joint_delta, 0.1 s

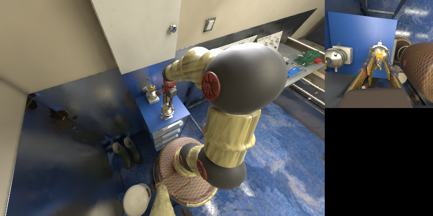R joints 12 -12 31 115 0 46 69, 418 -82 189, 0 0 -100, -99 -15 0, 33. Torso joints 256. Camera 36 160 853, 47 -24 -85, -45 -89 0

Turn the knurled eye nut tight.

R501499496498501508193500
